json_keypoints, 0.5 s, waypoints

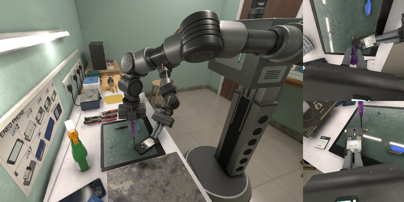R 536 125 30, 57 54 -63, 69 -73 0, 8. L 640 161 117, 1 0 -100, -100 2 -1, 16. Camera 636 651 521, -14 -87 -48, -99 16 0
{"right": {"points": [468.2, 60.9, 104.5, 526.8, 135.3, 29.5, 545.9, 115.0, 29.5]}, "left": {"points": [638.9, 160.6, 237.3, 621.8, 161.4, 117.2, 657.5, 160.5, 117.4]}}

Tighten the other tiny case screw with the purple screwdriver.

{"right": {"points": [469.1, 60.7, 102.1, 527.0, 135.1, 26.5, 546.8, 114.1, 26.4]}, "left": {"points": [638.8, 163.4, 235.1, 629.5, 167.5, 115.1, 647.7, 158.4, 115.1]}}
